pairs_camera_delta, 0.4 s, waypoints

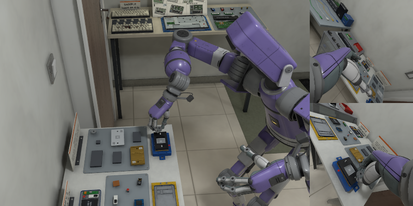R 20 106 1394, 0 78 63, -84 35 -43, 15, tips 15 32 124, 24 62 125, 6 62 125, -10 42 56. L 212 168 883, -65 -19 74, 62 -70 37, 96, tips 15 12 123, 21 -106 124, 4 -106 125, -13 -107 122. Base. Camera 1029, -1 -78 -63

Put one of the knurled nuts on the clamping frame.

R: position x=+4 y=+8 z=+5 rotation rx=+0.0 ry=+0.1 rz=-0.3 grip=-15 thumb thumb_x=+1 thumb_y=+18 thumb_z=-6 index index_x=-2 index_y=-9 index_z=-3 middle middle_x=+0 middle_y=-8 middle_z=-3 ring ring_x=+0 ring_y=+0 ring_z=+0 | L: position x=+0 y=+0 z=+0 | base forward=+0 left=+0 turn_left=+0.0
